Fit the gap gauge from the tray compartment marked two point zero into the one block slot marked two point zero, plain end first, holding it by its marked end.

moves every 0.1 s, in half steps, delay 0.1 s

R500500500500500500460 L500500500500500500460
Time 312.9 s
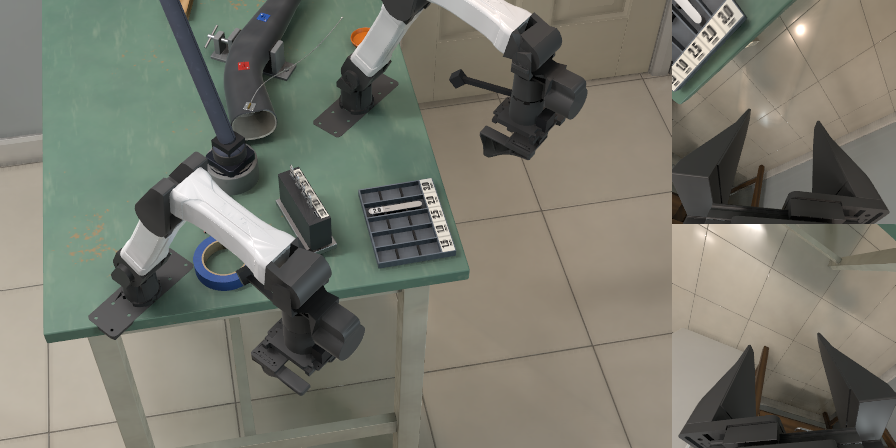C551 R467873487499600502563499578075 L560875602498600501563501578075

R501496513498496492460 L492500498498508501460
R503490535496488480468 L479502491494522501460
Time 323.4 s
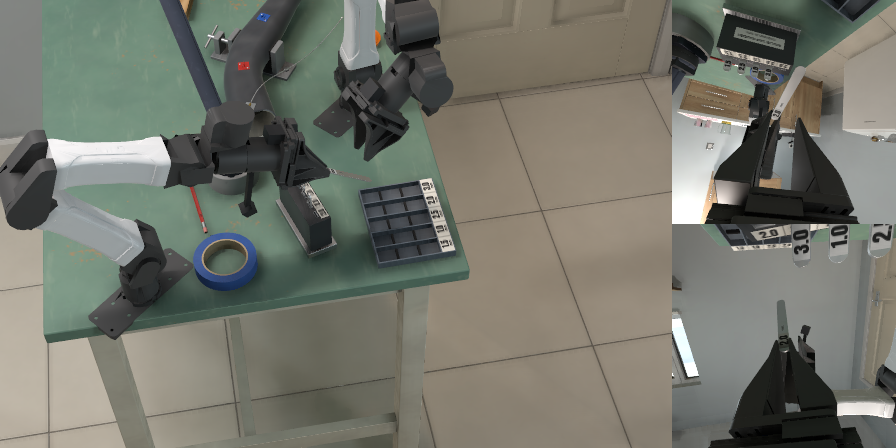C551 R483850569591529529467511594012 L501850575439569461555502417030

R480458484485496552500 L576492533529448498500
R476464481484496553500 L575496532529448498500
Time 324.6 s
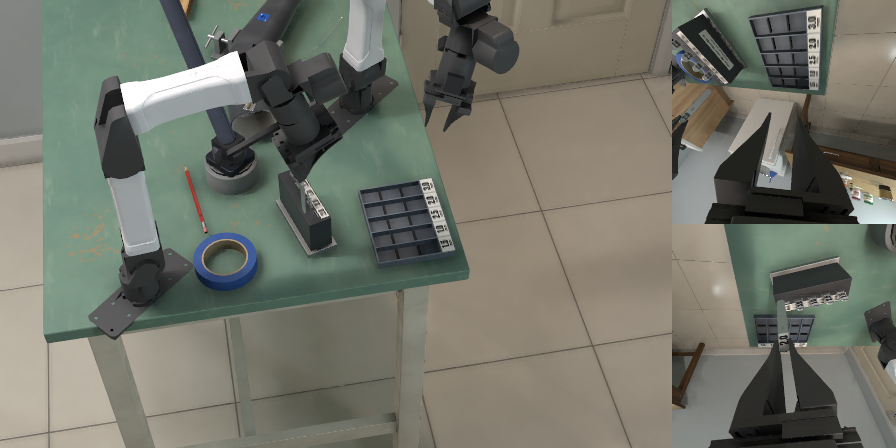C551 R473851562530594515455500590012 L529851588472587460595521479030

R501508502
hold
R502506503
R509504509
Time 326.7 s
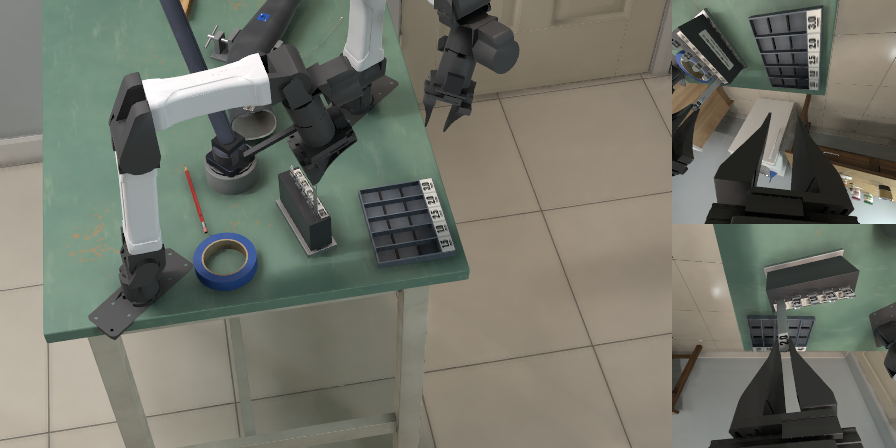C551 R478857566529595514455501589012 L529851588472587460595521479030

R498506501
R500506500
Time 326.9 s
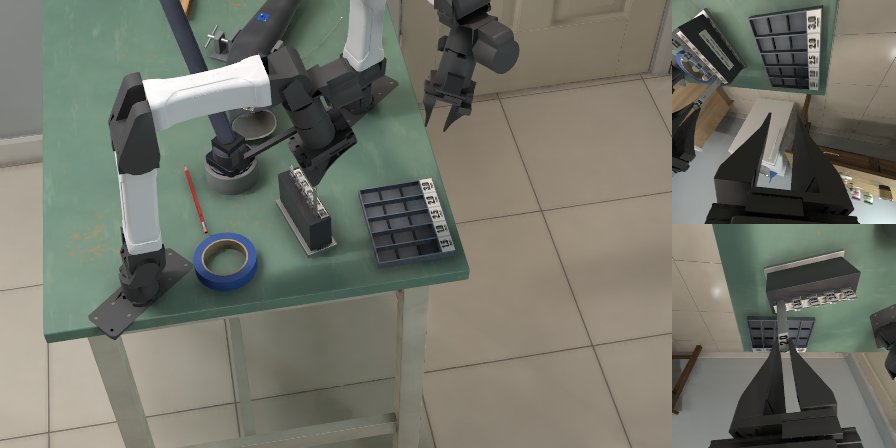C551 R478858567529595514455501589012 L529851588472587459595521479030

R500504500
R498504501
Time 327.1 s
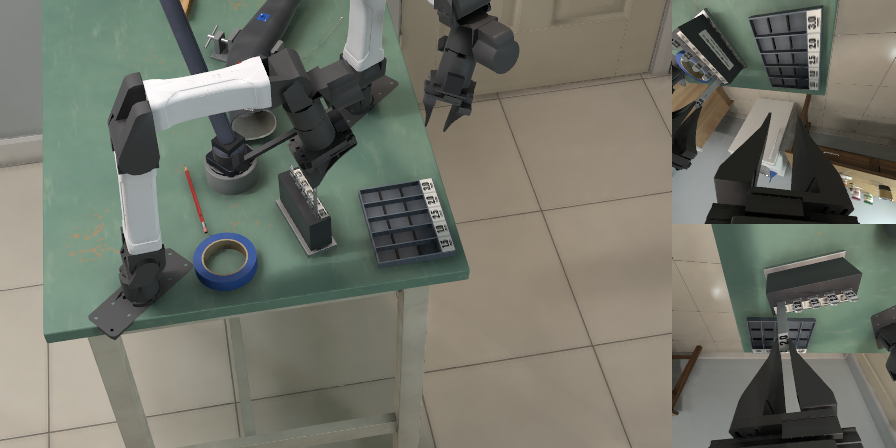C551 R478859566529595514455501589012 L529851588472587459595521479030

hold
R500498500
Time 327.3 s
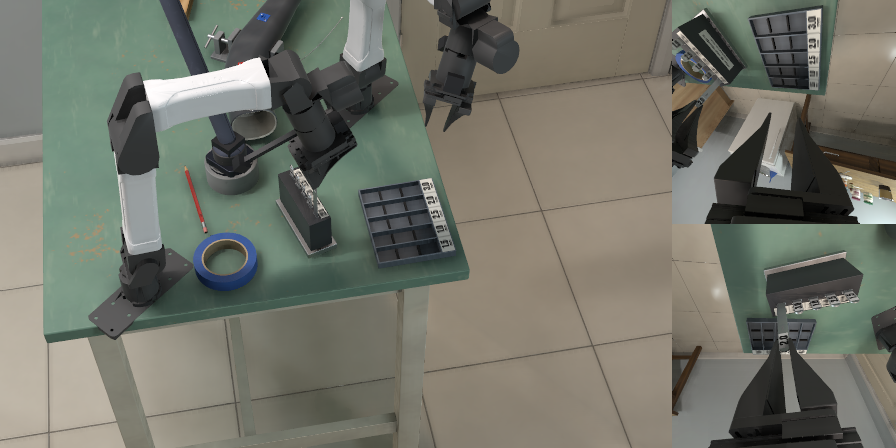C551 R478860567529595514455501589012 L529851588472587459595521479030

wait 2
R500510500
R502526499503500498500
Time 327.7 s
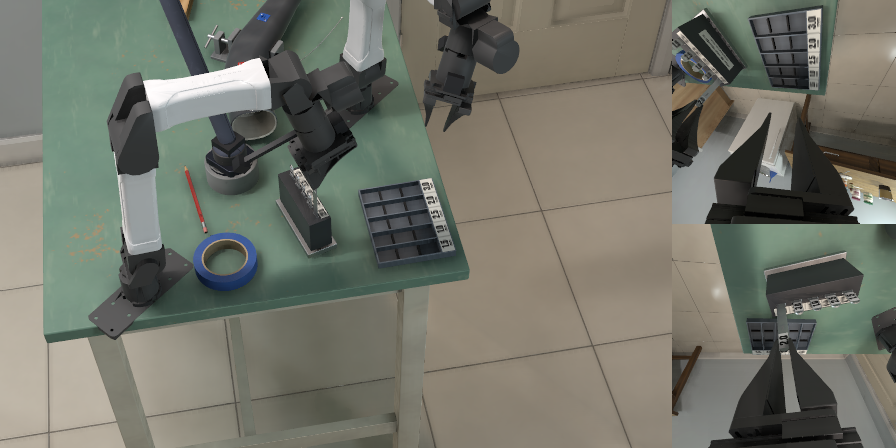C551 R478860566529595514455501589012 L529851588472587459595521479030

R500542500
R500546500
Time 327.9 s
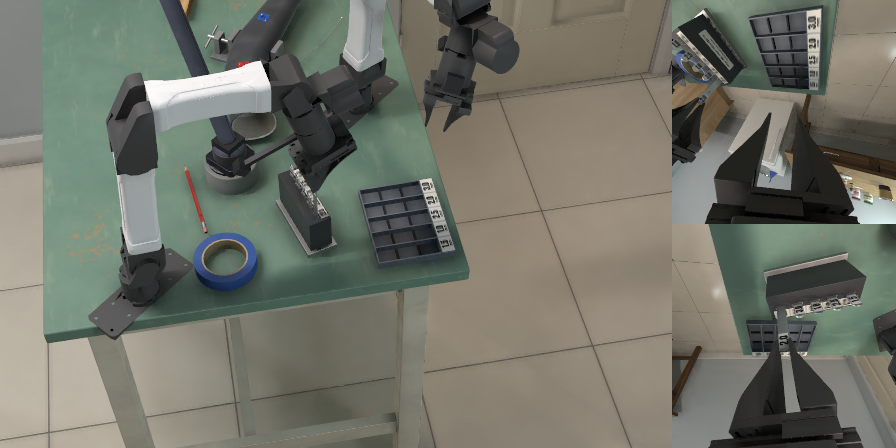C551 R478864566529595514455500589012 L529851588472587459595521479030

R500544500
R500540500
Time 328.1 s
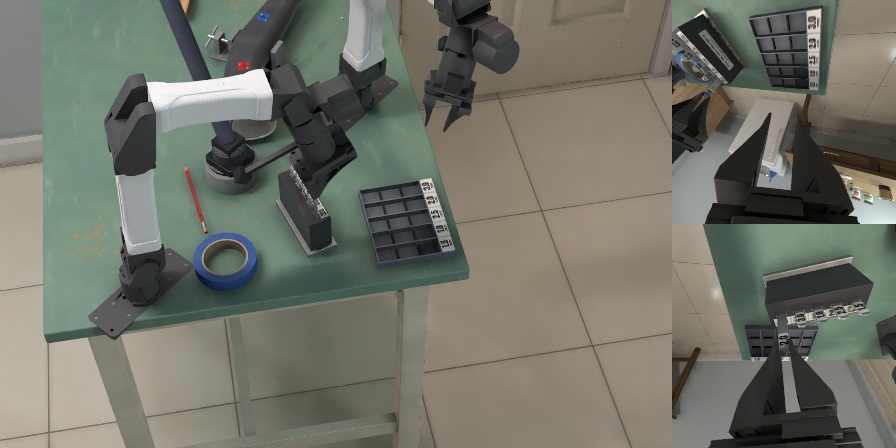C551 R478868566529595514455500589012 L529851588472587459595521479030

R500536500
R500530500500498500500
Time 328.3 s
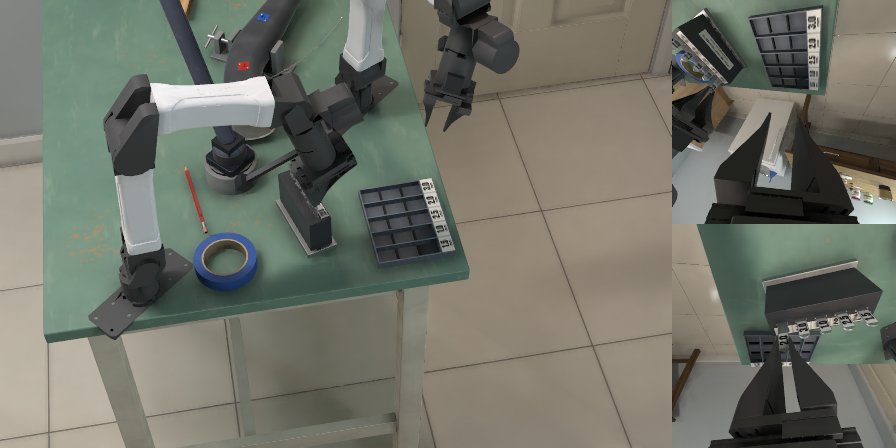C551 R478872566529595514455500589012 L529851588472587459595521479030

R502518499
R502512499
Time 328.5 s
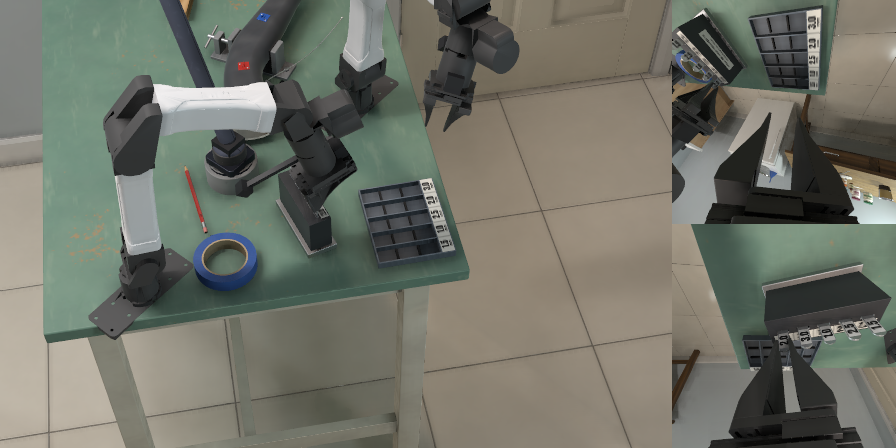C551 R478874566529595514455501589012 L529851588472587459595521479030

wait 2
R500512500500500500510
R500512500500500500508
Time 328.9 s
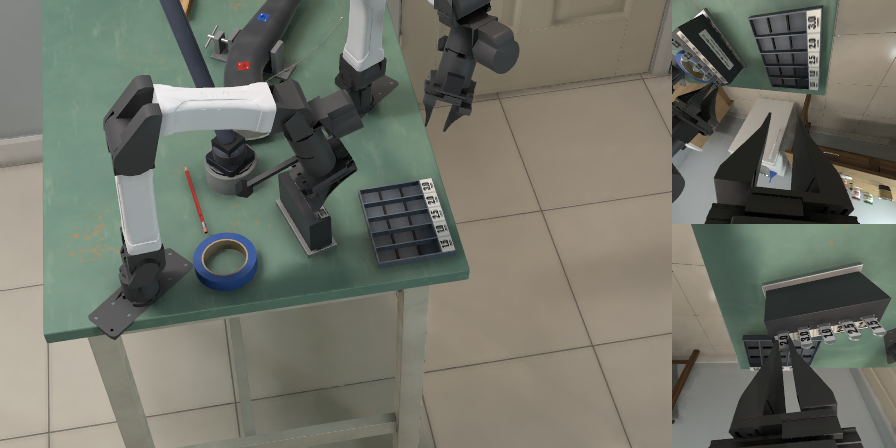C551 R478874566529595514455501589018 L529851588472587459595521479030

hold
hold
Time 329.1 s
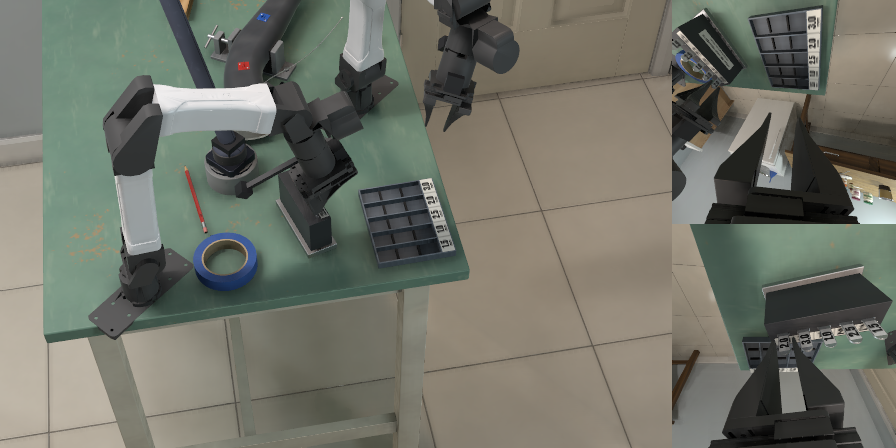C551 R478875566529595514455501589020 L529851588472587459595521479030

R504494500
R504476500
R497450499502500499500
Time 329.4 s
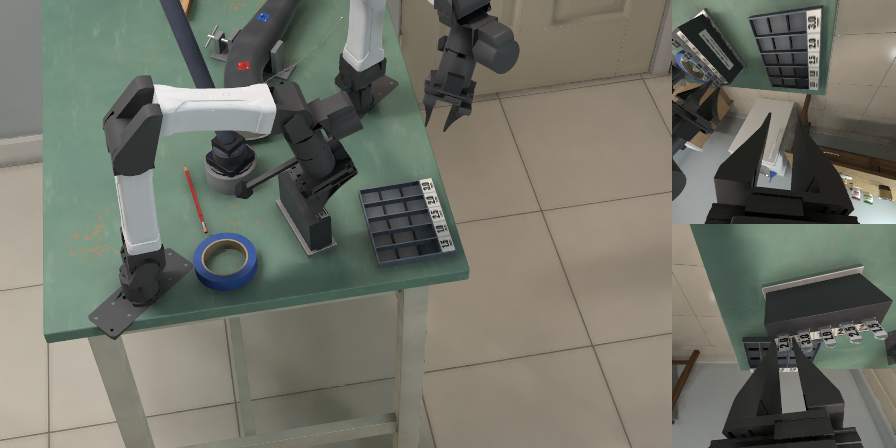C551 R478874566528595514455500589020 L529851588472587459595521479030

R487430493503500496500
R469422485
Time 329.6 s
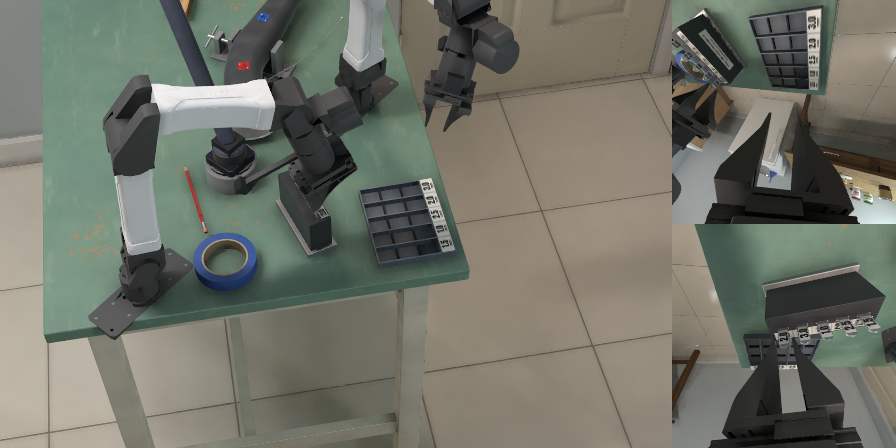C551 R477870566528595514455500589020 L529851588472587459595521479030

R452422476
R450438475
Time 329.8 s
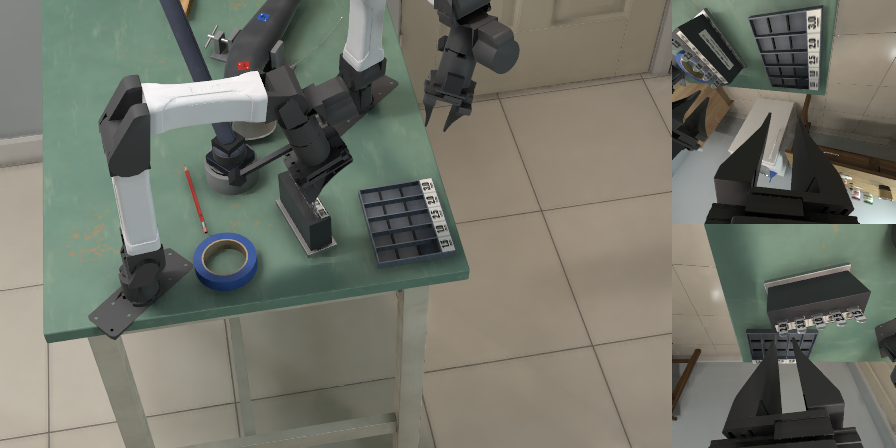C551 R474863564528595514455500589020 L529851588472587459595521479030

R456462479500500500500
R470482487
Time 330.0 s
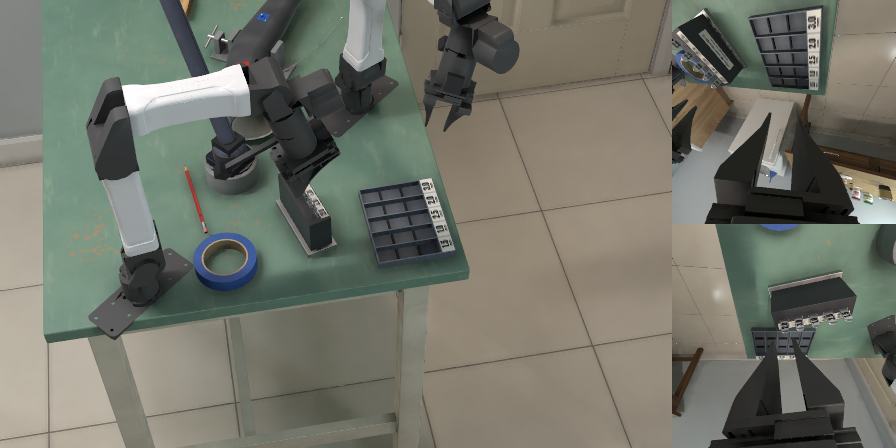C551 R469858562529595514455501589020 L529851588472587459595521479030

R484492493
hold
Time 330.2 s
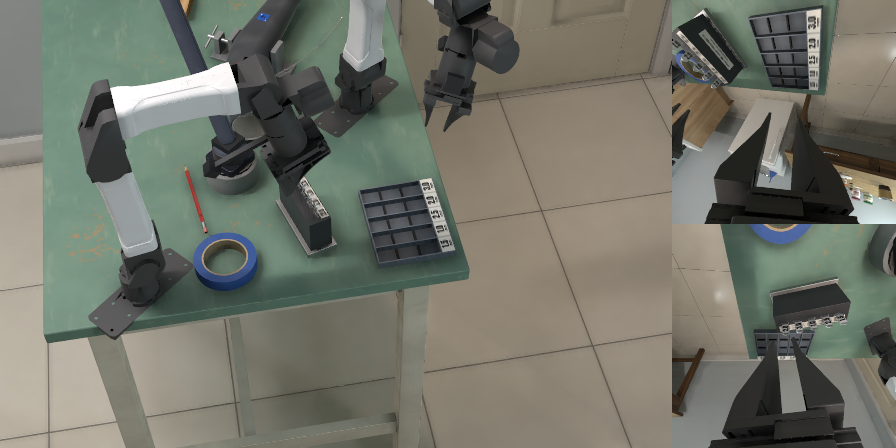C551 R466856561529595514455501589020 L529851588472587459595521479030

hold
hold
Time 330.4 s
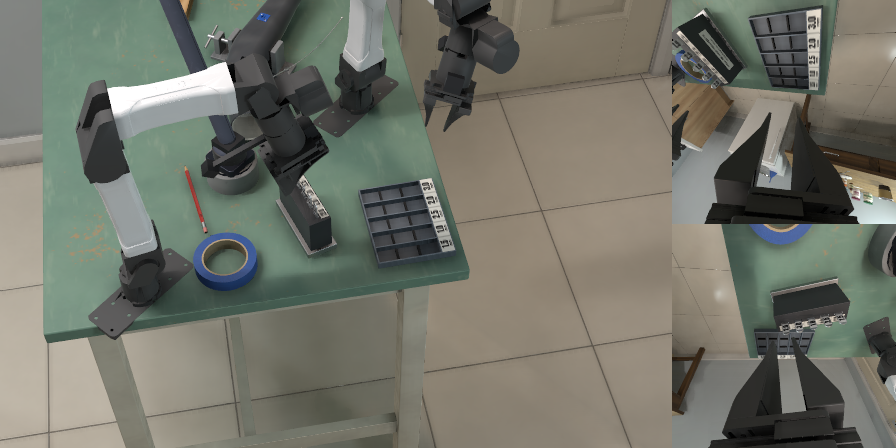C551 R466856561529595514455501589020 L529851588472587459595521479030

hold
hold
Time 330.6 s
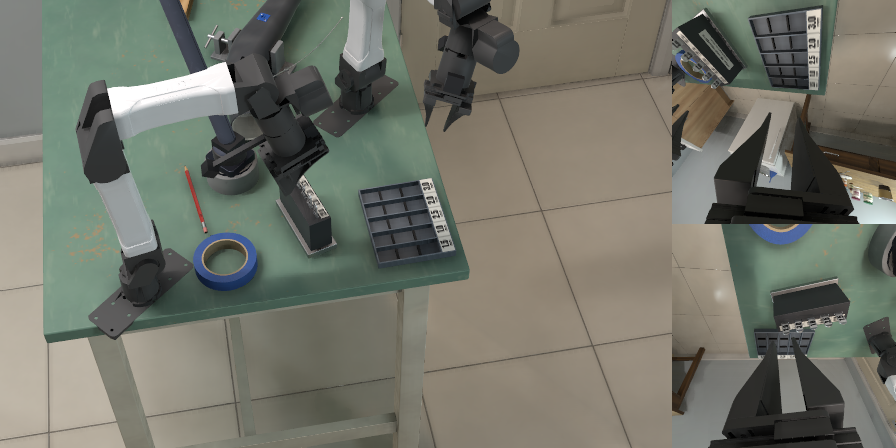C551 R466856561529595514455501589020 L529851588472587459595521479030

hold
hold
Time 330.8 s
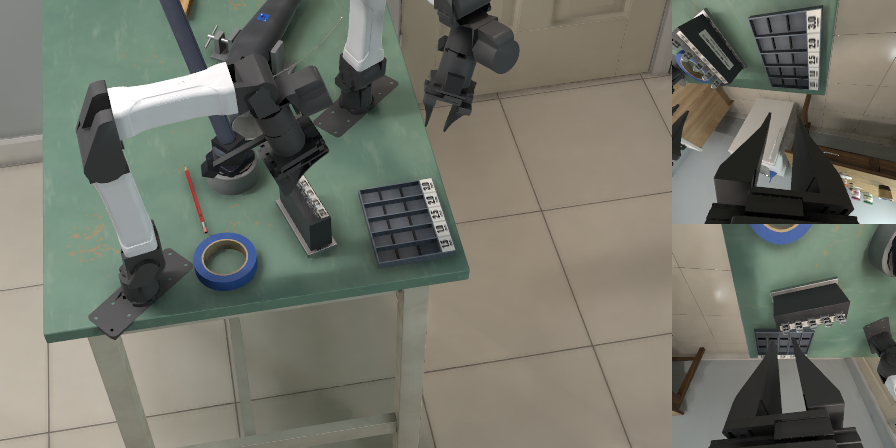C551 R466856561529595514455501589020 L529851588472587459595521479030

hold
hold
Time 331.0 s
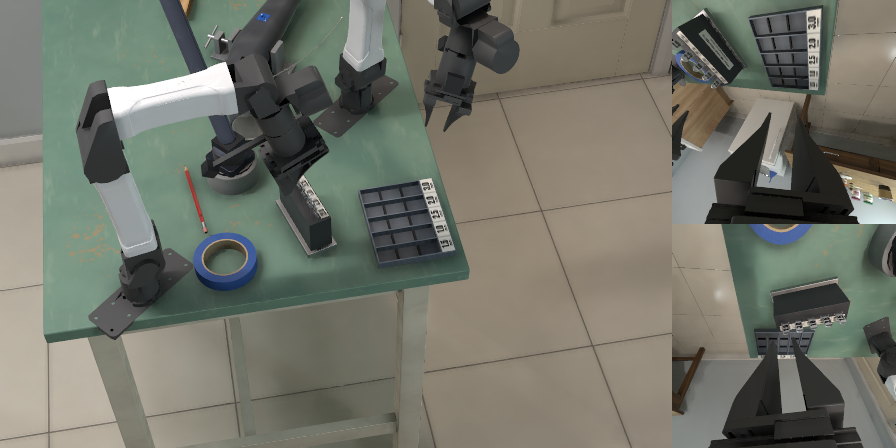C551 R466856561529595514455501589020 L529851588472587459595521479030

done
